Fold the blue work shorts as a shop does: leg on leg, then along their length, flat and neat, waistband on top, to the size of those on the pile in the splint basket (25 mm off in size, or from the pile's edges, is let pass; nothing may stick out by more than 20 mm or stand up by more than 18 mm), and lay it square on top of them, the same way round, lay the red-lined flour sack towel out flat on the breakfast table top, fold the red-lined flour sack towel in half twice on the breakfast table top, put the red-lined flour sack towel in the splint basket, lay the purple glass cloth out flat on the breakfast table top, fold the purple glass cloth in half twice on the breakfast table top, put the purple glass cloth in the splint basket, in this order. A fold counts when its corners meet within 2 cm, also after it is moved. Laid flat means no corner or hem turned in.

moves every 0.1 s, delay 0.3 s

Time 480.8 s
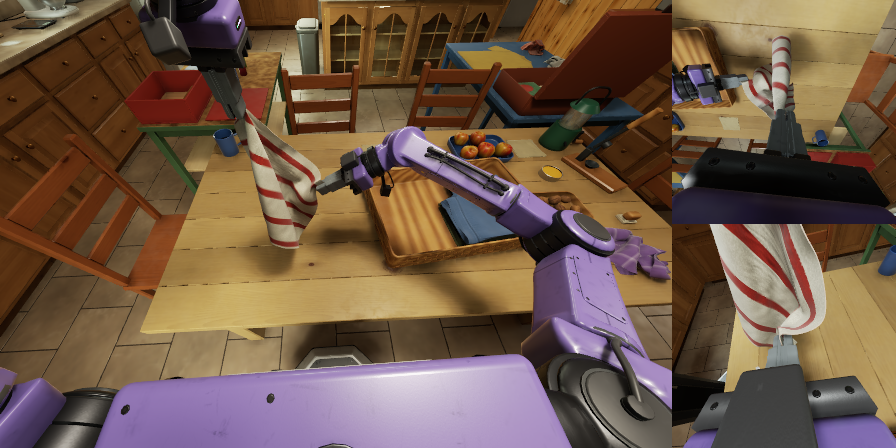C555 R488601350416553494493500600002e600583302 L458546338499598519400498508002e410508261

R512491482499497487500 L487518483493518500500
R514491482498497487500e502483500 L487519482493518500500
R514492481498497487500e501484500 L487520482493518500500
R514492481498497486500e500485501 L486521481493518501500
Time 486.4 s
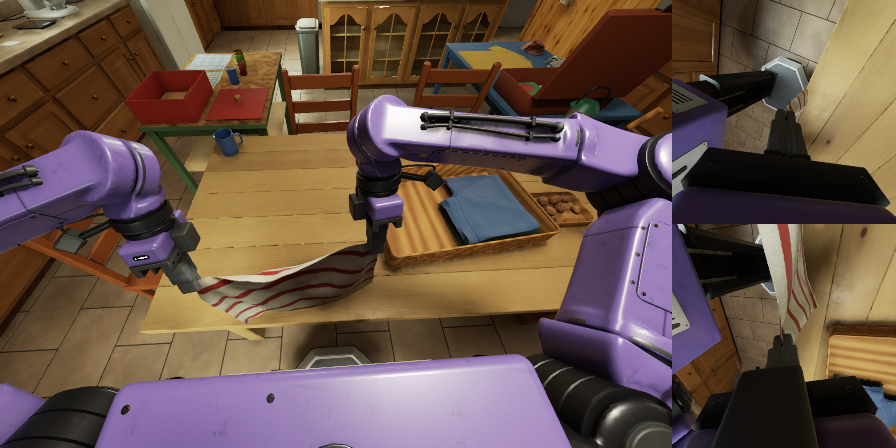C555 R518596304507594467478534592002e595546302 L435596285508594467479534592002e368551248

hold
hold
hold
hold
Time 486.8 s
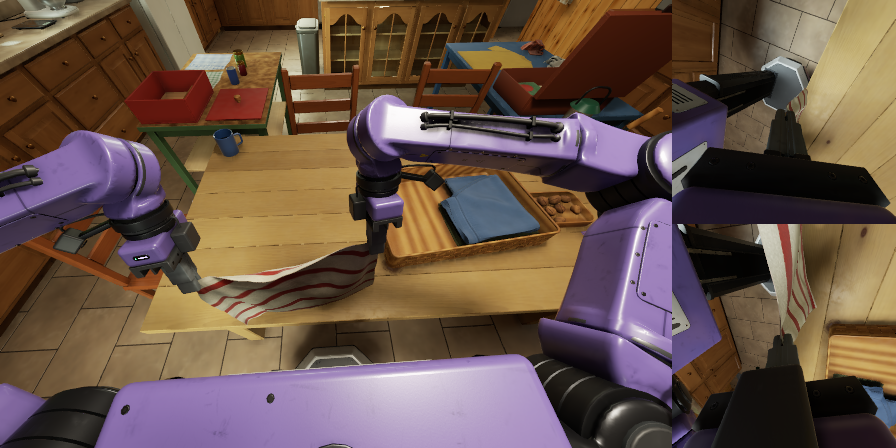C555 R518596304507594467478534592002e595546302 L435596285508594467479534592002e368551248

R500506504 L498506504
R500512510e498510505 L496512509
R499520517e495515508 L493519516
R498523522e494517509 L492523521
R497525525501500500500e493517509 L492525524
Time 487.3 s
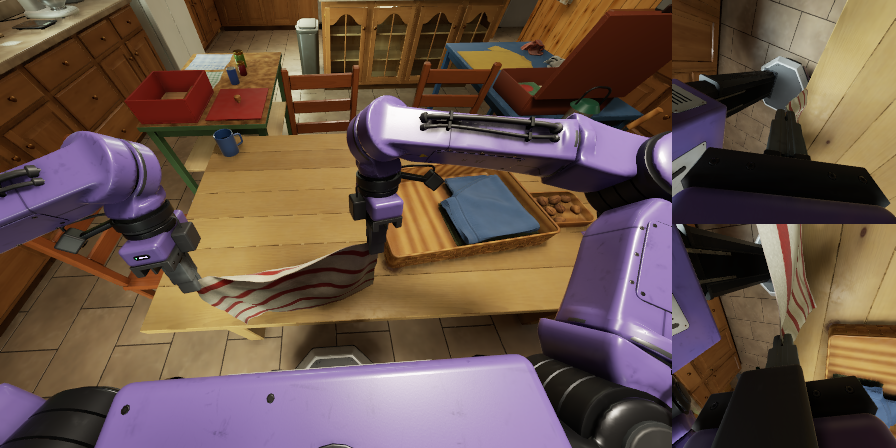C555 R518597305508594467478534592002e595546303 L435597285508594467479534592002e368551248

R496525526 L493525525502500500500
R495524527502500500500 L494524526
R494523527502500501500 L494523527503500501500
R493523527503500501500 L494523528503500501500
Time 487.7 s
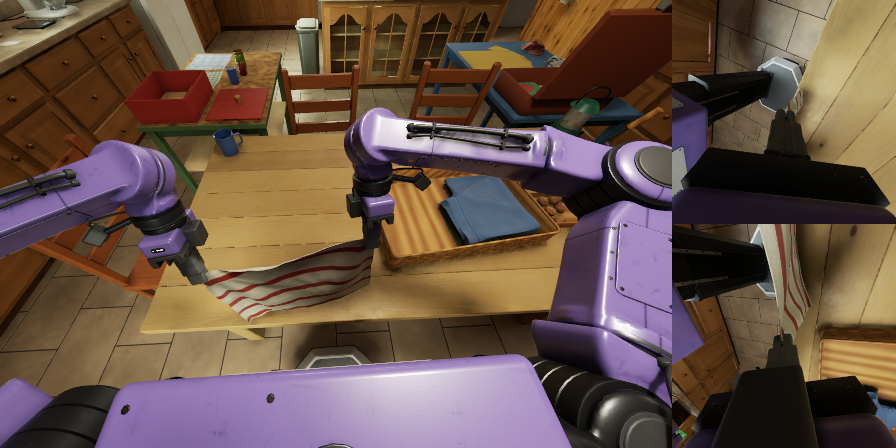C555 R517604312508594467479534592002e593552305 L432604292508594466479535591002e368552251

R494523528503500501500e490518508 L494523528
R494524527503500500500 L494524528503500500500
R494523528503500501500 L494524527504500500500
R493524527504500501500 L494524527
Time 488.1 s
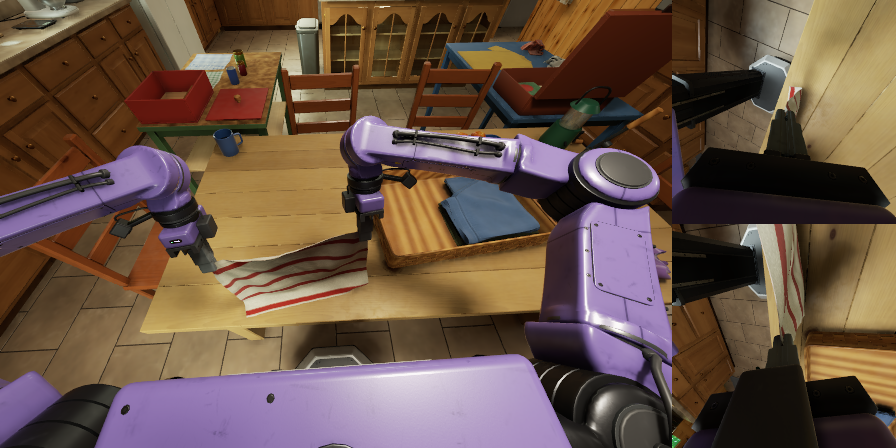C555 R515613322507595469478532592002e590557308 L430613302507595469478532592002e370552256

R494524527504500501500 L494523527504501501500
R494524527504500501500 L494523527504501501500
R494524528503500501500e488519505 L494524528504500501500
R494523528504500501500 L494524528504500501500
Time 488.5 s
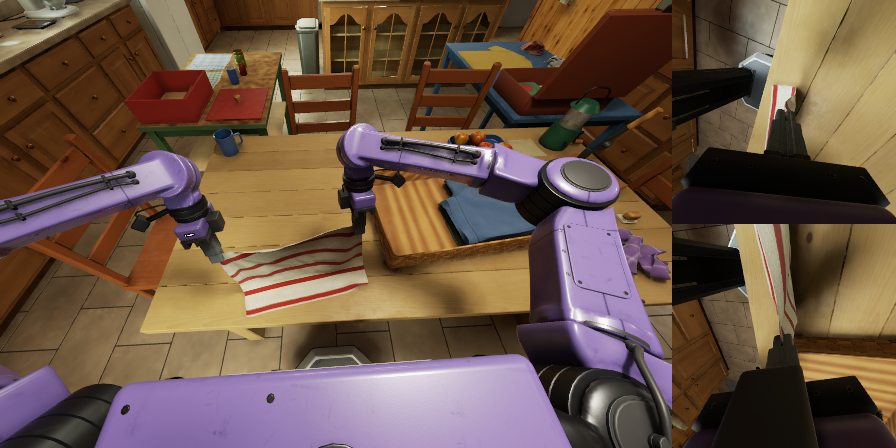C555 R512621331507596472478528593002e585563311 L428621312507596472478529593002e372552262

R493523527504500501500 L494524528505500501500
R493523528505500501500 L494523528505500501500e506511515
R494523528505500501500 L494523527506500501500e506511514
R494523528506500502500 L494523528505500501500e507512515
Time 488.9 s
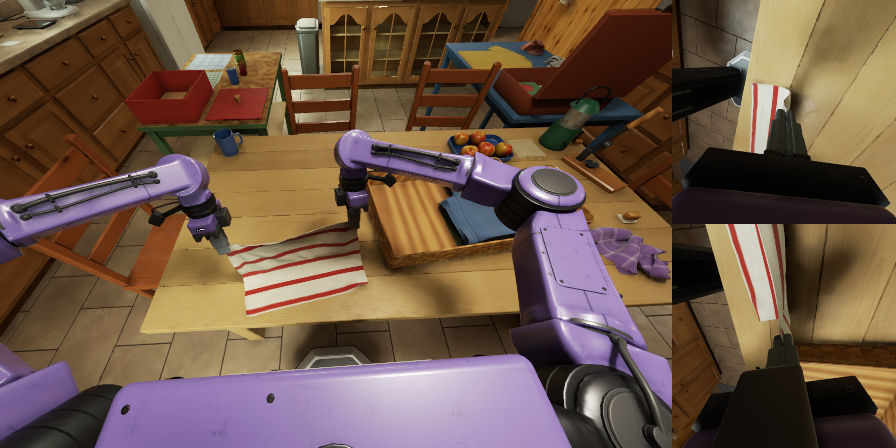C555 R510630341506597476478525594002e581569313 L425630321505597476478525594002e375554268

R493523528506500502500 L494523528506500501500e507509513
R493523529506500502500 L494523529506500501500
R493523529506500501500 L494522529507500501500
R493522530508500501500 L493522529507500501500
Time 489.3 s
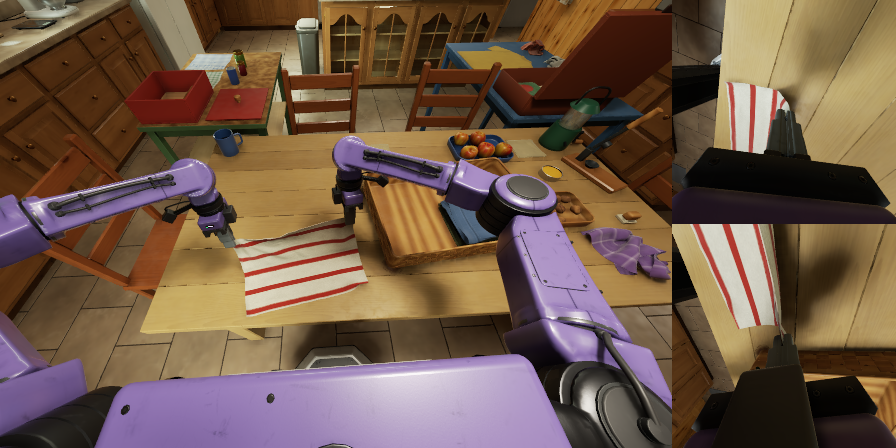C555 R508637349505598480478520595002e575574314 L423637330504598481478520596002e377557274

R493522530509500502500e485515500 L493522530508500502500
R493521531509500502500 L493522530509500502500
R493521530509500503500 L494520530509500502500
R495516525508500502500 L495516525508500501500
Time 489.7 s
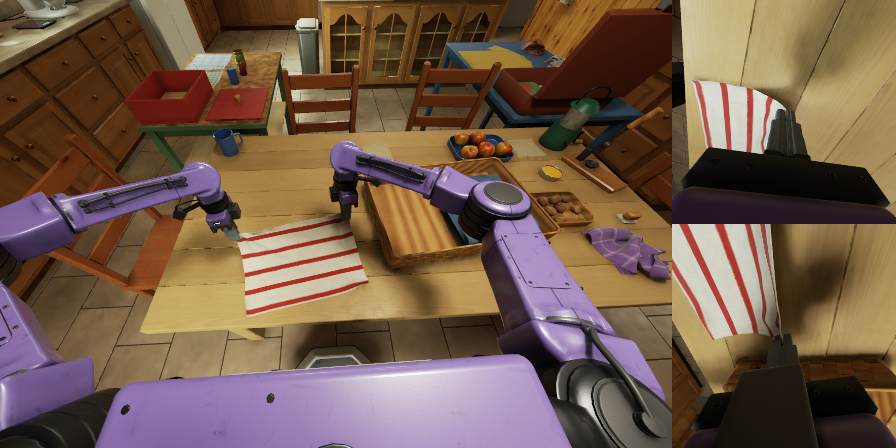C555 R505646361503599488478512597002e569578315 L421646341503599488478512597002e380560279

R496512518507500502500 L496512518506500501500
R497506510 L498506509
hold
hold
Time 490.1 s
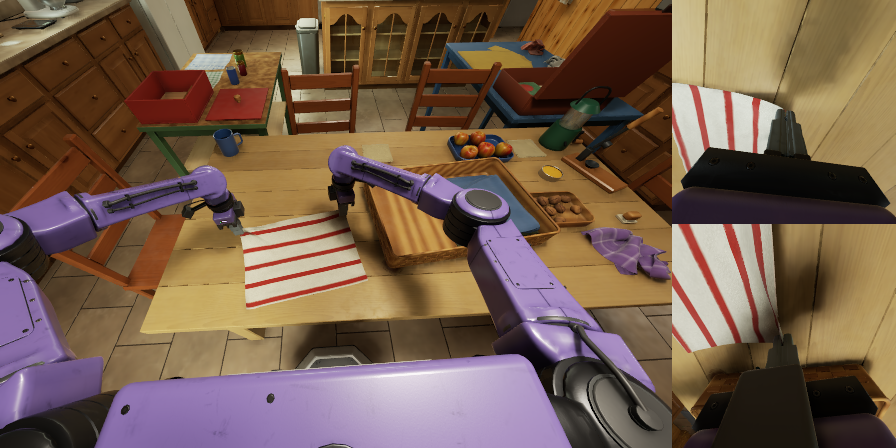C555 R503653371501600498477502597002e563583315 L419653351501600498478503597002e384563283

hold
hold
R502496495501500500500 L501497495501500500500
R503493490502500500500 L502493489
R506489483503500501500e525496499 L504489482502500501500e489495485
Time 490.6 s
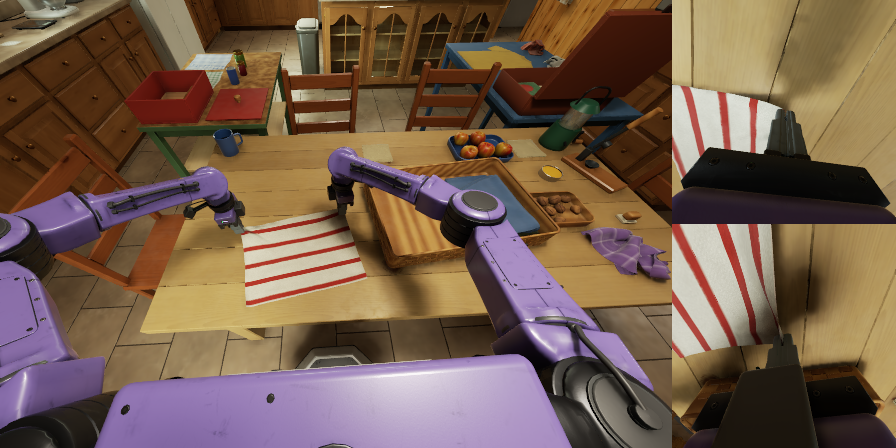C555 R503654372500600500477500597002e562584315 L418654353500600500478500597002e384564284

R507487478503500501500e530495497 L505487477e486494482
R508487475504500501500e532494496 L506487474e486495481
R508488474504500501500e531493495 L507489472501500500500
R507491474504500501500 L507491472502500500500
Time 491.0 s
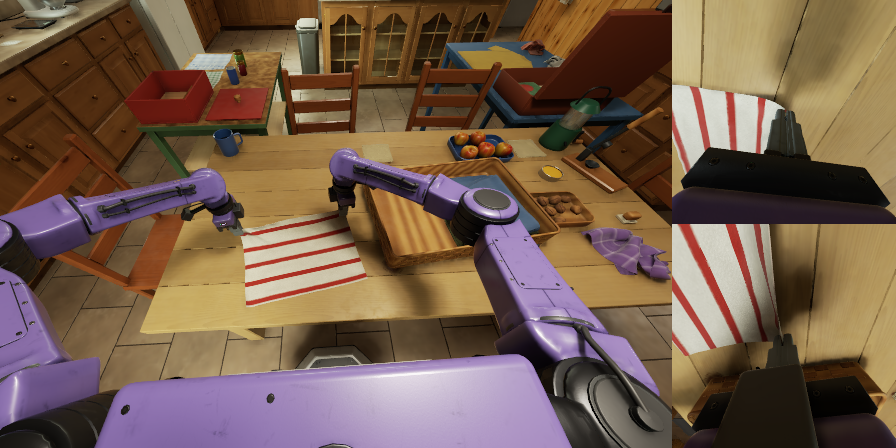C555 R504652369499600503477497597002e567583315 L419652349500600501478499597002e382563282

R507493473505500501500 L508493471
R507495473505500501500 L508494472502500501500
R508495474506500501500 L508495471502500501500
R508496474506500501500e524498491 L508496471502500501500
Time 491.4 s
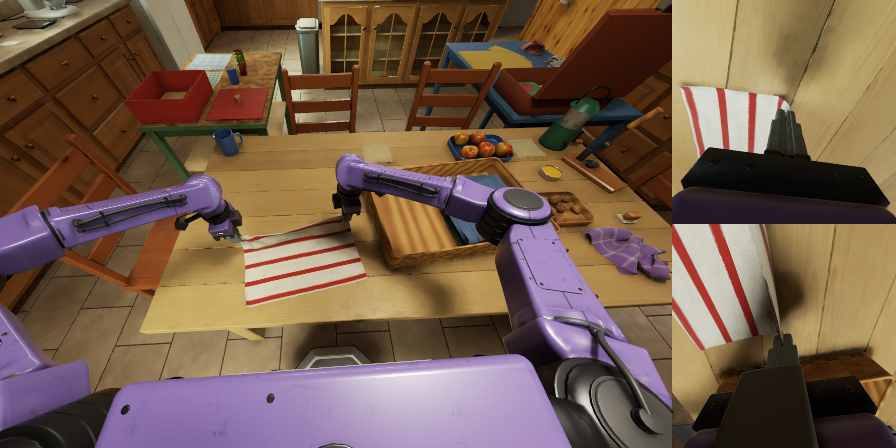C555 R507648360498600508478492597002e578580313 L421648339500600504478496597002e377561275

R508498474506500502500e523501490 L508498471502500500500
R507503474507500502500e520505490 L508503472503500500500
R507507476507500502500 L508507473503500500500
R507513477507500501500 L508512474503500501500
